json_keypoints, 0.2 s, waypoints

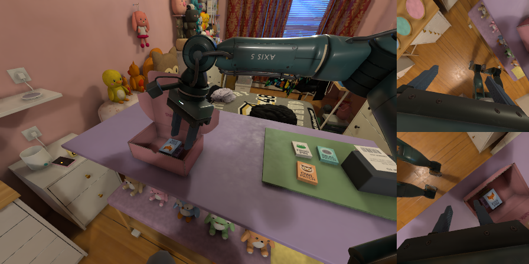R 438 -41 190, 2 24 -97, 87 48 14, 50. L 391 407 311, 0 0 -100, 0 -100 0, 110. Base. Head -12 36. Camera 115 -19 443, 79 -17 -59, -21 -98 0
{"right": {"points": [435.1, -70.2, 306.2, 407.7, -58.1, 184.9, 468.2, -24.7, 194.6]}, "left": {"points": [390.9, 407.1, 431.5, 391.0, 342.2, 311.4, 390.9, 472.2, 311.5]}, "base": [0.0, 0.0, 0.000], "head": [-0.209, 0.629]}

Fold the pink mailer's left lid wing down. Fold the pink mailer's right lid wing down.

{"right": {"points": [435.2, -70.1, 306.2, 407.7, -58.1, 184.9, 468.2, -24.7, 194.6]}, "left": {"points": [391.0, 407.6, 431.2, 391.1, 342.6, 311.1, 390.9, 472.6, 311.2]}, "base": [4.6, 8.9, -0.026], "head": [-0.208, 0.629]}
